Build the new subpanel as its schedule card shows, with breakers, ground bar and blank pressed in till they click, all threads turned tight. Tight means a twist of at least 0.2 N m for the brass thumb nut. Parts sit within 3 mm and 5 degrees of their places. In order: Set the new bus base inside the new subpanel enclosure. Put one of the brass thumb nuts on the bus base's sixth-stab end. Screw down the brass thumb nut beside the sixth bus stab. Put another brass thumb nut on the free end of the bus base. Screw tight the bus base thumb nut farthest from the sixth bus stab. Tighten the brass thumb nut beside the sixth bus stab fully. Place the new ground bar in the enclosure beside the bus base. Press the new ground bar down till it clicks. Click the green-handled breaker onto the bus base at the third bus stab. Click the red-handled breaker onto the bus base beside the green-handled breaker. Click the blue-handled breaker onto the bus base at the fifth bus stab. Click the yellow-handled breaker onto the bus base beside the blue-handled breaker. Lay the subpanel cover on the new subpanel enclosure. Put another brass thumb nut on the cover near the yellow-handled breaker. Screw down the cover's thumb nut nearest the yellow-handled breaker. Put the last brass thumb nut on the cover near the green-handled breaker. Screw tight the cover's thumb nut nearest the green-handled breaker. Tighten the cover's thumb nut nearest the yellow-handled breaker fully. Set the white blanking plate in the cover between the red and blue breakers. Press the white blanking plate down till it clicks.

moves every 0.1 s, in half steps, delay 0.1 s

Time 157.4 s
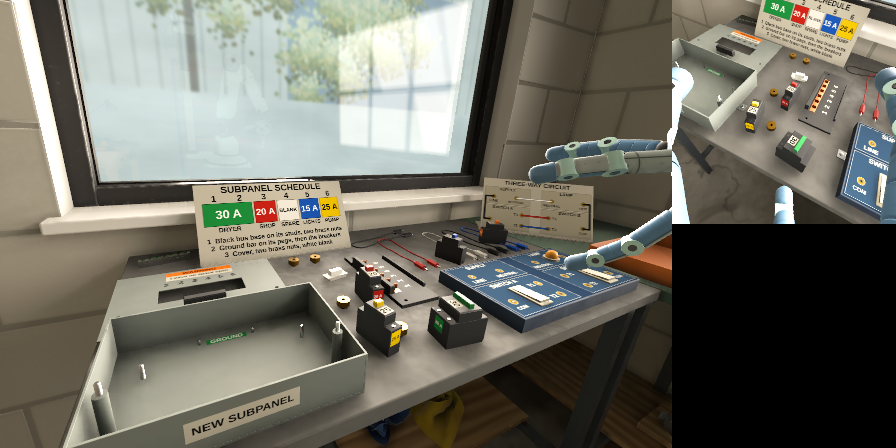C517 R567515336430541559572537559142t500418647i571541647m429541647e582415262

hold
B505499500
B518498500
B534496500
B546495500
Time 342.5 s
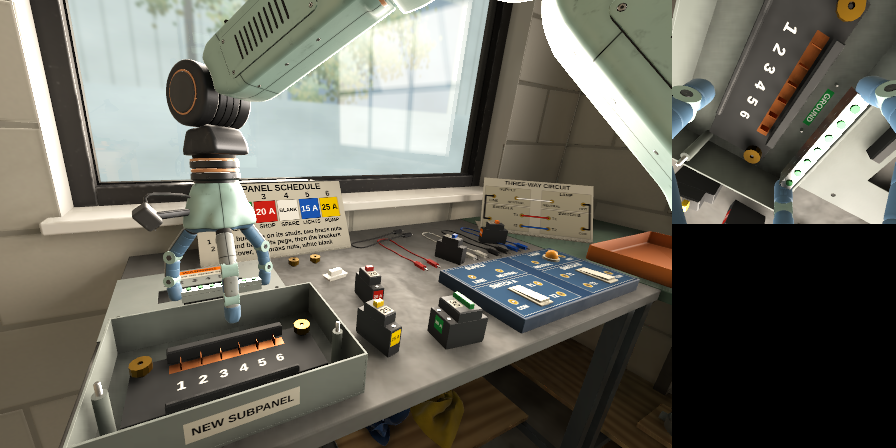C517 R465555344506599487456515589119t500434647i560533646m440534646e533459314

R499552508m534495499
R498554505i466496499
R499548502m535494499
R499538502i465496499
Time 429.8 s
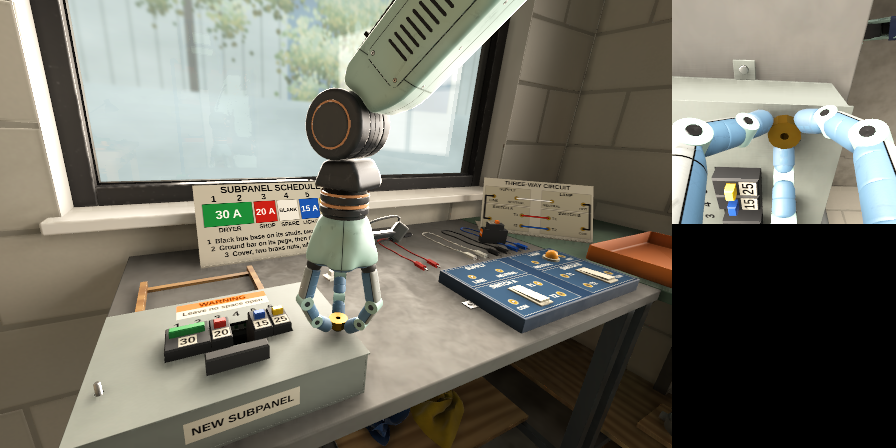C517 R505561341500600500487500401020t500482644i516509645m485509644e560442303

R499500502500614500500
R502500501500616500500
R502500501500616500500i487495494
R499500502500614500500
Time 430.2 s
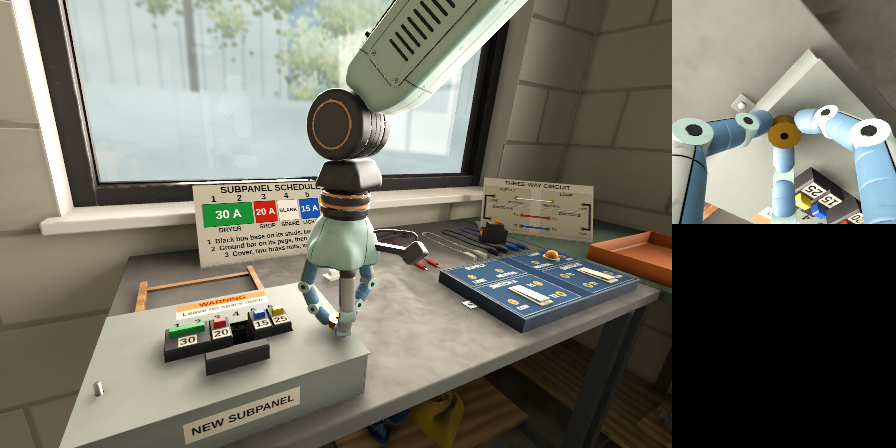C517 R505561341500600500416500446020t500482644i516509644m485509644e560442302

R499500502500614500500
R500500500500614500500
R500500500500616500500t500506497
R499500502500616500500i487496494
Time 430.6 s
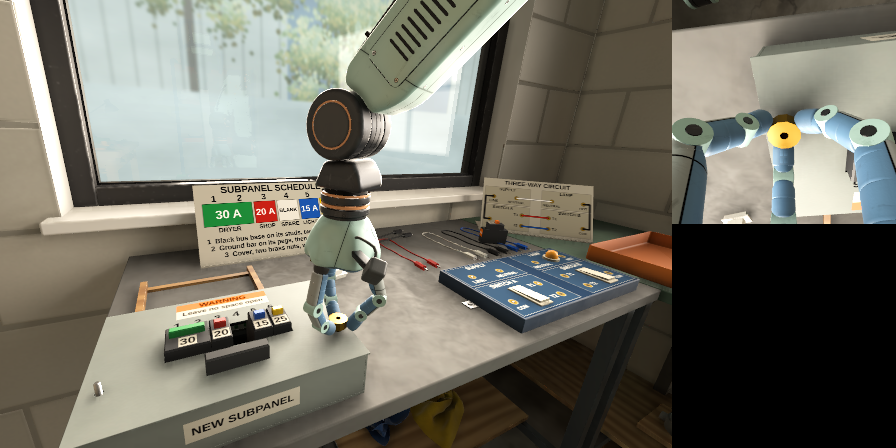C517 R505561341500600501404500529020t500481644i516509644m485508644e560442302

R499500502500616500500
R500500500500614500500
R500500500500614500500
R499500502500616500500
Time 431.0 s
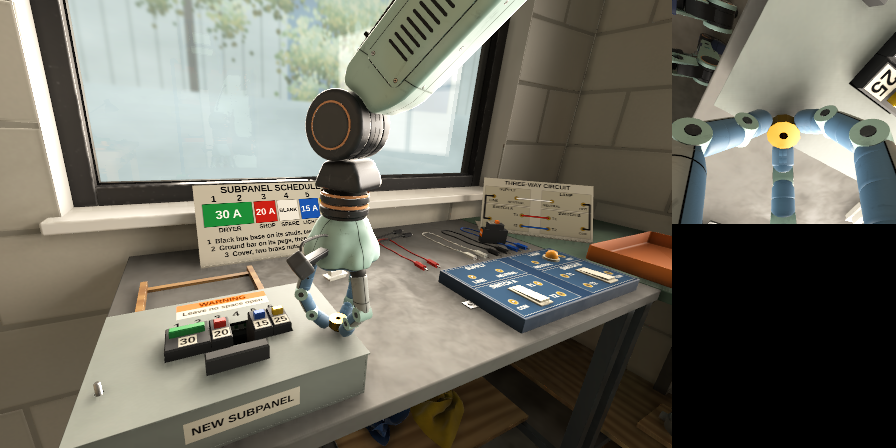C517 R505561341500600501459500591020t500481644i516509644m485508644e560442302

R499500502500616500500
R500500500500614500500
R500500500500616500500
R500500500500614500500
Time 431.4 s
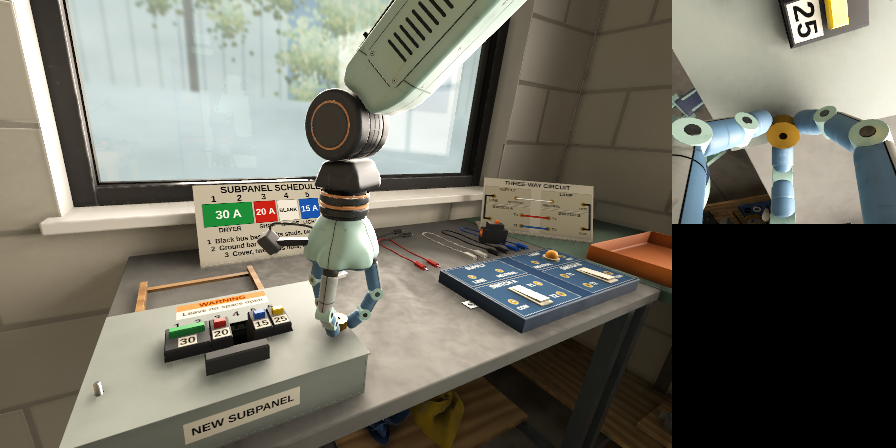C517 R505561341500600500543500590020t500481644i515509644m484508644e560442303

R500500500500614500500
R500500500502614501500i488497494m511495494
R499500502502616501500
R499500502500616500500
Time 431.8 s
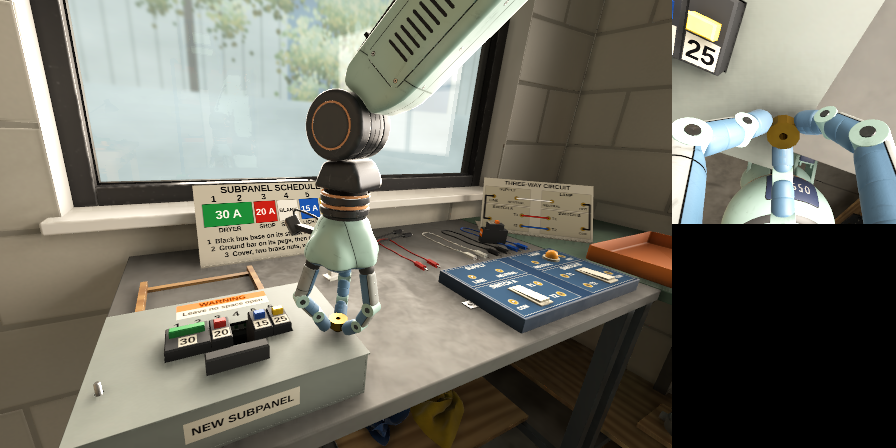C517 R505561341500600500597500526020t500481644i515509644m484508644e560442303

R499500502500590500500i488496495
R500500500500544500500
Rm512494494
hold
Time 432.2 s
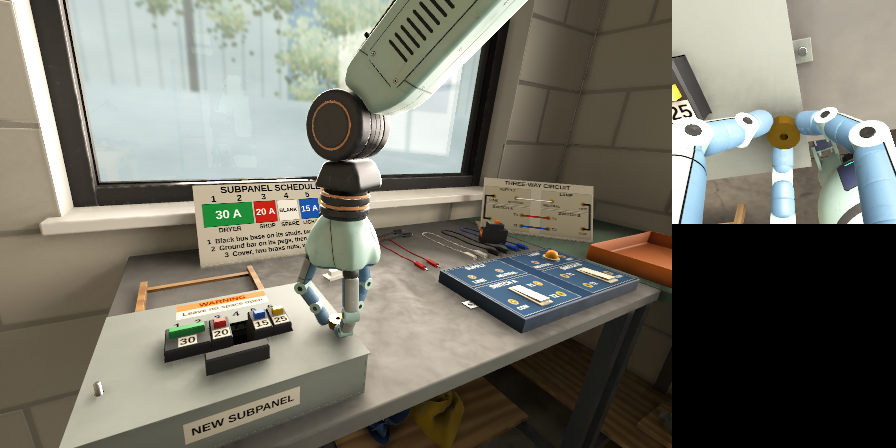C517 R505561341500600500597500474020t500481644i515510644m484508644e560442303

hold
Rt500503499i494498497m506497497
Rt500501500i499500500m501500500
Rt500498500i502501500m498501500
Rt500496500i503502500m497502500
Rt500493500i507504500m494504500
Rt500493501i508504501m493505501
Rt500495502m495504502
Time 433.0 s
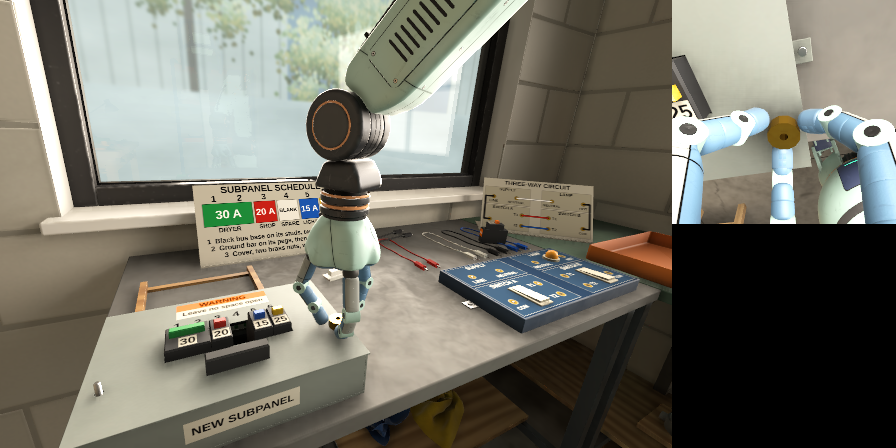C517 R505561341500600500597500474029t500477644i518512645m480510644e560442303

Rt500497502m497503502
R500500500500474500500t500498501i502501501
R500500500500428500500i502500501
R500500500500398500500t500499500
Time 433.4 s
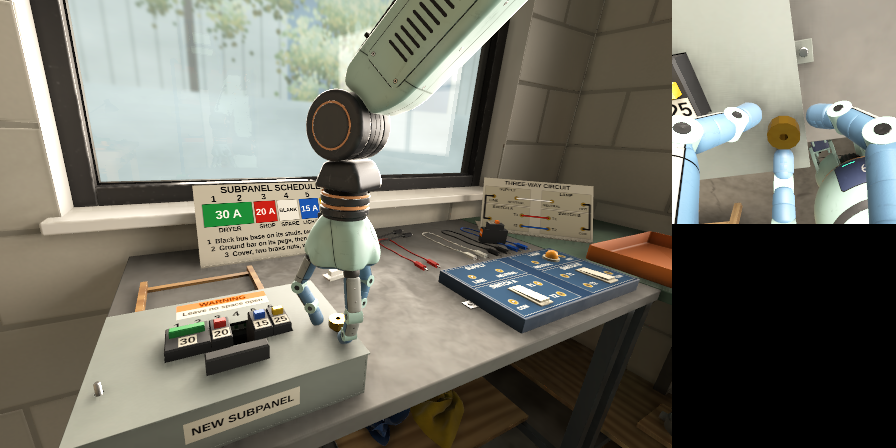C517 R505561341500600500598500482041t500471646i524515646m475514647e560442303

R500500500500388500500
R500500500500386500500
R500500500500386500500
R500500500500384500500
